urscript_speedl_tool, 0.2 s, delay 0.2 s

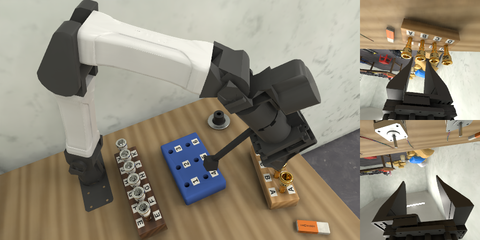R 205 471 -65, 79 40 47, -52 3 85, 75. L 141 490 318, 55 83 5, -10 0 100, 32. Camera 601, -8 74 67, 99 11 0

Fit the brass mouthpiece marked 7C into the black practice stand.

speedl(in_tool([0.000, 0.000, 0.000, 0.00, 0.00, 0.00]), a=5) # right
rq_move(0) # right
speedl(in_tool([-0.002, 0.006, 0.042, -0.01, 0.00, -0.01]), a=5) # left
rq_move(146) # left
